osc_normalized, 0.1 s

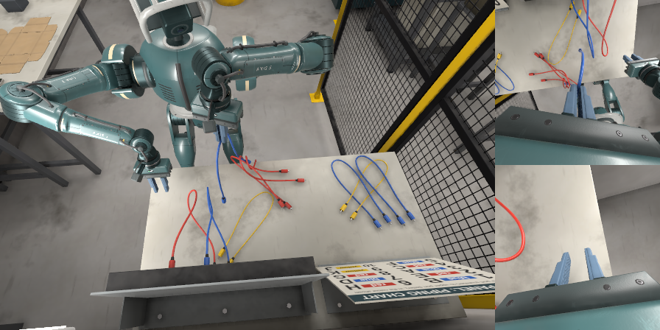R 407 -122 83, 34 0 -94, -1 -100 0, 28. L 403 130 361, 6 -2 -100, -37 -93 0, 5. Base. Camera 794 185 887, -49 1 -87, 7 100 -2

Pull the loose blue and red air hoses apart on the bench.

[0.000, 0.000, 0.000, 0.000, 0.000, 0.000, 0.49, 0.000, 0.000, 0.000, 0.000, 0.000, 0.000, 1.00, 0.000, 0.000, 0.000]
